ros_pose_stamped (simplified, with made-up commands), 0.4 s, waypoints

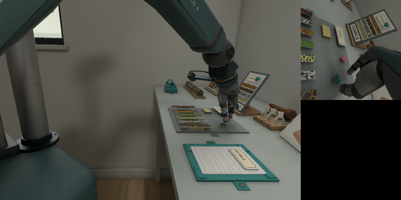R 249 634 900, 13 0 -99, 14 99 2, 15, tips 15 26 124, 16 68 125, 6 44 74. Base. Camera 361 48 1107, -58 77 -28, 80 61 2
pose: {position: {x: 0.2489, y: 0.6337, z: 0.8996}, orientation: {x: 0.069, y: 0.996, z: 0.003, w: 0.064}}
gripper: {position: 0.0151}
thumb: {thumb_x: 0.0150, thumb_y: 0.0258, thumb_z: 0.1244}
index: {index_x: 0.0156, index_y: 0.0682, index_z: 0.1253}
middle: {middle_x: 0.0064, middle_y: 0.0436, middle_z: 0.0741}
base: {forward: 0.0000, left: 0.0000, turn_left: 0.000}

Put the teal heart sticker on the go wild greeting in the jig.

pose: {position: {x: 0.2365, y: 0.6345, z: 0.8811}, orientation: {x: 0.069, y: 0.996, z: 0.006, w: 0.059}}
gripper: {position: 0.0145}
thumb: {thumb_x: 0.0149, thumb_y: 0.0266, thumb_z: 0.1243}
index: {index_x: 0.0151, index_y: 0.0688, index_z: 0.1256}
middle: {middle_x: 0.0063, middle_y: 0.0436, middle_z: 0.0742}
